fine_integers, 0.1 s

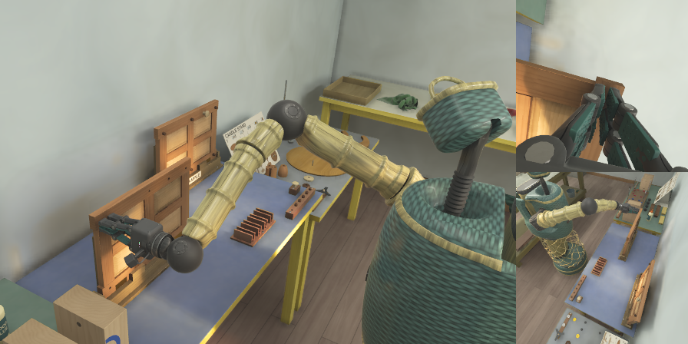R 819 310 299, 100 -1 0, 0 0 100, 6. Base. Camera 88 1049 995, 36 -81 -46, -89 -45 8
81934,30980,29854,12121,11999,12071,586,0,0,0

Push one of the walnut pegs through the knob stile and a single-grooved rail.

82374,30891,29833,12140,12000,12068,13,10,1,0
